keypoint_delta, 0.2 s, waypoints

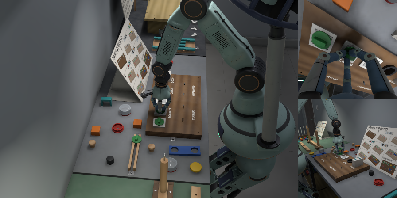R 60 1174 1319, 0 100 0, 11 0 99, 9, tips 0 -12 145, 11 6 146, -12 6 145. Base. Camera 1982, 0 64 77, 100 0 0

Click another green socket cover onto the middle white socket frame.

R500498500501500509499500491t500499500i500500500m500500500 B500500500
